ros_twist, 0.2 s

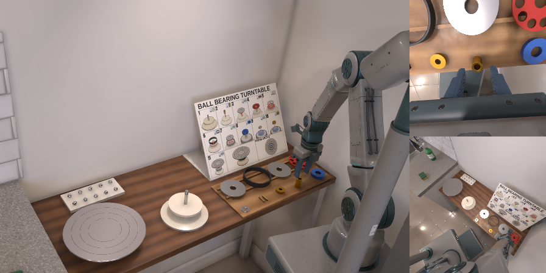R 472 -88 81, 1 0 -100, 27 -96 1, 42. Base. Camera -618 807 1060, 77 -34 -54, -34 -93 10

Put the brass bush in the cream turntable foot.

twist: {linear: {x: 0.001, y: 0.005, z: -0.083}, angular: {x: 0.00, y: 0.00, z: 0.00}}
gripper: {position: 0.042}
cmd_vel: {linear: {x: 0.000, y: 0.000}, angular: {z: 0.00}}
